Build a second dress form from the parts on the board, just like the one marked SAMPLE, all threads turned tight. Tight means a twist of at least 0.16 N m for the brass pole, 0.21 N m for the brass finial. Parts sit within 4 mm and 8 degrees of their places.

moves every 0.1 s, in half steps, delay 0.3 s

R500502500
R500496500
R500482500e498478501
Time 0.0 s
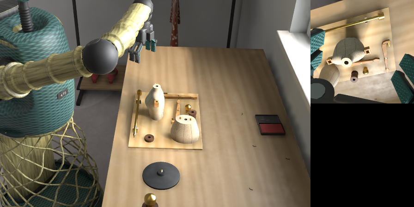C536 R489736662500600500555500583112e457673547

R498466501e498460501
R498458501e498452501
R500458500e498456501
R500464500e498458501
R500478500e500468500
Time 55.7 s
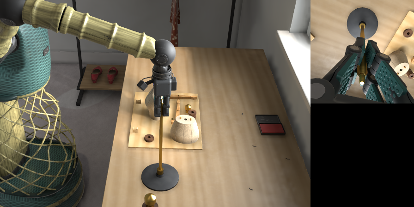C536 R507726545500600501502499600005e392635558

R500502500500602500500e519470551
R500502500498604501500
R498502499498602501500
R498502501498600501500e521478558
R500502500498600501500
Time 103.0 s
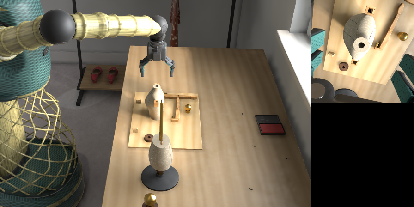C536 R504750646500600499600500499112e421657567

R500546494502500501460
R500558494501500502460
R501556498500500500478
R500550500
R500542500
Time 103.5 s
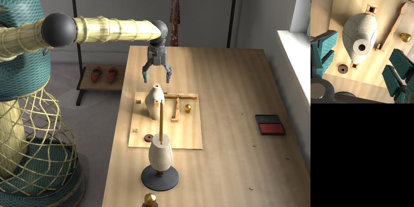C536 R504757645500600500600500498072e422659566

R500526500
hold
R498500501
hold
R500502500500500500460
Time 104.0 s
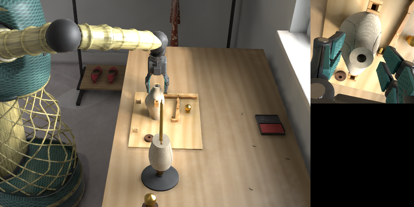C536 R504767645500600500600500498065e425664566

R500502500500500500460
R501502502500500500460
R501500502500500500460
R500504500500500500490
R500504500500500500490
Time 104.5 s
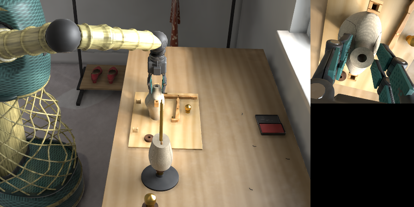C536 R504767645500600500600500499036e425664566

R498504501500500500490
hold
hold
hold
hold
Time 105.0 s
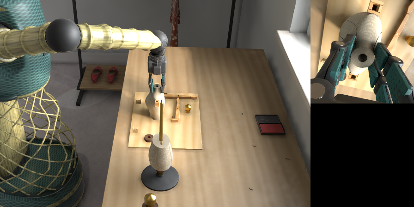C536 R504766645500600500600500499035e425664566

R499480498
R499454496500504500500
R495428483500516500500
R489418464500528500500
R483418434500546500500
R477424413500564500500
R476428403500572500500
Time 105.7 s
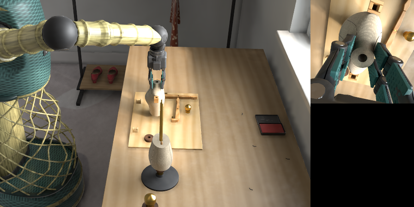C536 R504758643500600501600500493035e422660565

R476428403500574500500
R476428403499574502500
R477428400499572502500
R477428400500574500500
R475428401500574500500
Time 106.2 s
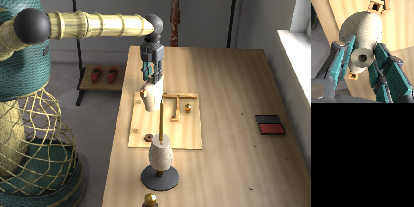C536 R498737620500600501580500440035e402649554

R474428403498574501500
R476428403498574501500
R476428403498572501500
R477428400500572500500
R477428400500574500500e446470501
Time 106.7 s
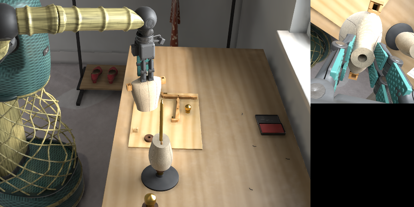C536 R492717593500600501523501403034e382642546

R476428403498574501500
R477428405498574501500
R476428403498574501500
R475426399500574500500
R476428403500572500500
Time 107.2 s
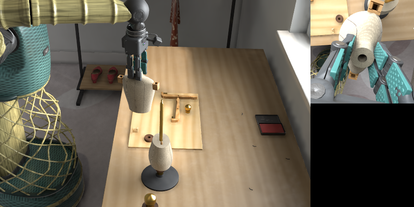C536 R485698566500600501455501411034e366635544

R477430405498572501500
R480430410498570501500
R482440422498560499500
R485454440498546499500
R491474467498526501500
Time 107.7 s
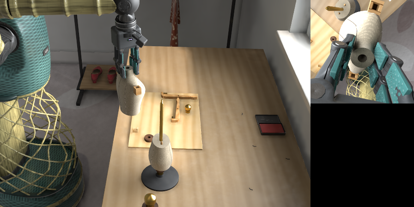C536 R478679539500600501408500460034e358630546

R499490490
hold
hold
R523500516
R549500534
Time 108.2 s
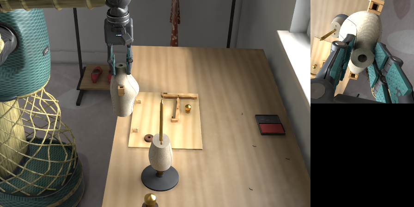C536 R475669525500600500400500494034e358627548

R573500550502500499500
R583500557
R583500555502498499500
R582504553504498499500
R574512547
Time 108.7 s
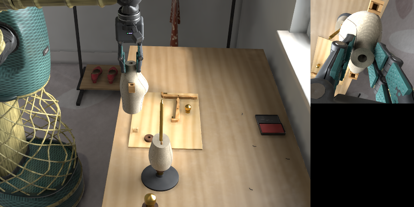C536 R485669531500600501400500494034e367627552

R561518538502500499500
R534524523
R509526510
R496516501
hold
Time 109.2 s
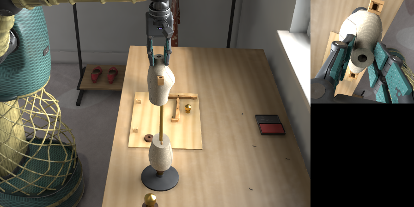C536 R506671544500600504400500493034e387629562

R501500502
hold
hold
R498504501
R499508502
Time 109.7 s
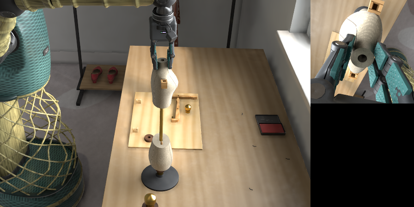C536 R507675545500600504400500493034e388630561

R499510502
R499510502
R499510502
R501514502
R500516500
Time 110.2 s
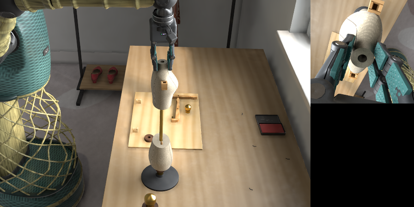C536 R507677545500600504400500493034e388630561

R502502499500500500500
hold
hold
R499502502500500500500
hold
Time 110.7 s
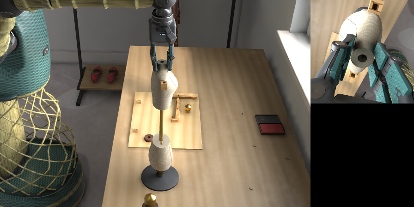C536 R507677545501600503400501494034e388630560

R499502502
hold
R499500502
R499496504502500501500
R497498505
R497504505
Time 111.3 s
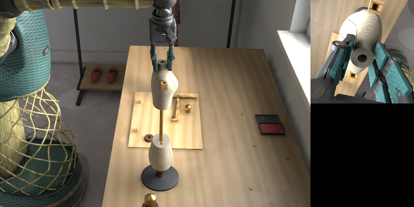C536 R507677545501600503400501494034e388630560

R499506502
R499506502
R501508502
R501508502
R498504501
